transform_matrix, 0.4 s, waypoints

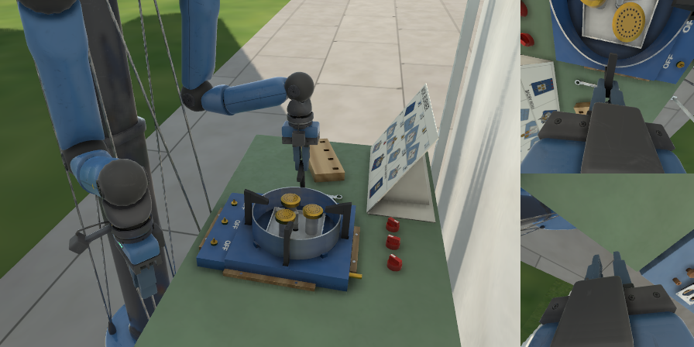R 328 -322 182, 0 0 -100, 94 -35 0, 24. L 345 247 162, 8 -1 -100, -94 -34 -7, 12. Base. Camera 832 -678 768, -48 71 -52, 83 55 -1
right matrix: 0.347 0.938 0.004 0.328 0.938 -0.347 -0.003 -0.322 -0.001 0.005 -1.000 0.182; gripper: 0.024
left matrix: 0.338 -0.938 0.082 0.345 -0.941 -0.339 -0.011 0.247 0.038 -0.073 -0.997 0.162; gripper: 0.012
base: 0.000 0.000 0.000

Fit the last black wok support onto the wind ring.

left matrix: 0.337 -0.938 0.075 0.344 -0.941 -0.339 -0.009 0.248 0.034 -0.068 -0.997 0.157; gripper: 0.000
